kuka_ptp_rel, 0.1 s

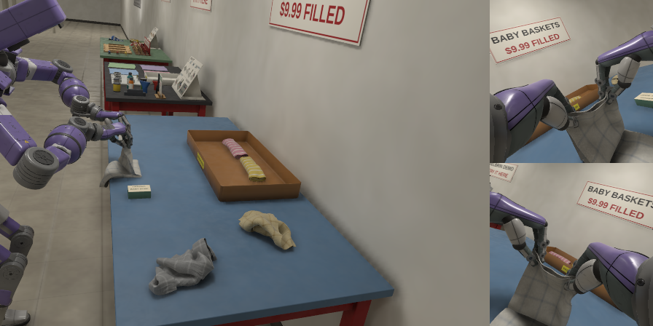R joints 74 45 -70 129 -6 -56 77, 512 -11 136, 49 35 -79, 78 23 59, 0, tips 15 38 125, 22 49 125, 4 49 127, -13 47 121. L joints 104 60 -104 131 -15 -48 105, 511 81 137, 49 -36 -79, -78 22 -59, 0, tips 15 -37 126, 21 -50 126, 4 -53 127, -12 -47 122. Torso joints 402. Base. Camera 427 -1517 694, 34 86 -37, 94 -32 12

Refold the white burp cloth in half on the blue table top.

R: PTP_REL {A1 0.27, A2 0.06, A3 -0.43, A4 -0.06, A5 -0.17, A6 0.02, A7 0.37}
L: PTP_REL {A1 -0.11, A2 -0.02, A3 -0.02, A4 -0.06, A5 -0.12, A6 0.02, A7 0.06}
